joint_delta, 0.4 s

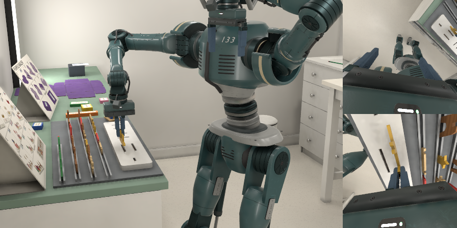R joints 93 69 -116 126 -102 71 -7, 341 -278 83, -1 1 -100, 91 -41 -1, 6. L joints 135 49 -82 126 -40 104 -95, 237 166 431, 0 0 -100, 0 -100 0, 110. Torso joints 480. Base. Camera 1205 1122 620, -60 -75 -27, -78 62 -1

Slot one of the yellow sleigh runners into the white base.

R481514488505474485499494 B500500500
